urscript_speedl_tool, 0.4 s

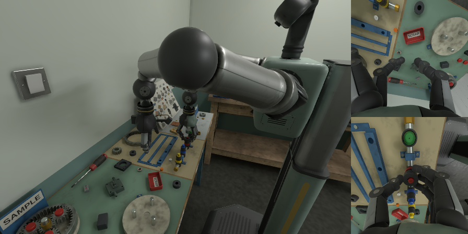R 75 477 767, 0 100 1, 96 1 -28, 28, tips 0 -21 145, 23 14 145, 0 25 147, -23 16 145. L -100 381 544, 1 100 -1, -6 -1 -100, 20, tips 0 19 145, 23 -102 129, 0 -18 147, -23 -102 129. Base. Camera 553, 1 42 91, 100 -3 0

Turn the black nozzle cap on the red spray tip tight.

speedl(in_tool([0.001, 0.001, 0.001, 0.01, 0.00, 1.97]), a=5) # right
rq_move(228) # right
set_thumb([0.000, -0.003, 0.000]) # right
set_index([0.000, 0.003, 0.000]) # right
set_middle([0.000, 0.003, 0.000]) # right
set_ring([0.000, 0.000, 0.000]) # right
speedl(in_tool([0.000, -0.001, 0.000, 0.00, 0.00, 0.00]), a=5) # left
rq_move(214) # left
set_thumb([0.000, 0.000, 0.000]) # left
set_index([0.000, 0.000, 0.000]) # left
set_middle([0.000, 0.000, 0.000]) # left
set_ring([0.000, 0.000, 0.000]) # left
set_base([0.000, 0.000, 0.000])
